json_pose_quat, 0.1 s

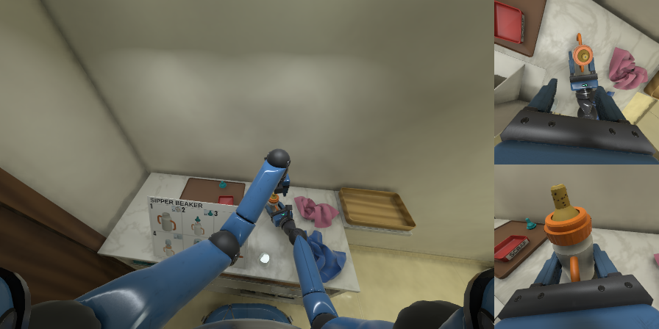R 593 -132 51, 88 37 -29, 38 -92 0, 57. L 537 -119 231, 8 -7 -99, 10 -99 7, 72. Base. Camera 111 0 858, 69 0 -72, 0 -100 0
{"right": {"position": [0.593, -0.132, 0.051], "rotation": [0.115, -0.789, -0.157, -0.583], "gripper": 0.057}, "left": {"position": [0.537, -0.119, 0.231], "rotation": [0.036, 0.997, 0.052, 0.036], "gripper": 0.072}, "base": [0.000, 0.000, 0.000]}

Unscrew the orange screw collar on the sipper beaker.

{"right": {"gripper": 0.047}, "left": {"position": [0.573, -0.127, 0.220], "rotation": [0.008, 0.997, -0.079, 0.011]}, "base": [0.000, 0.000, -0.001]}
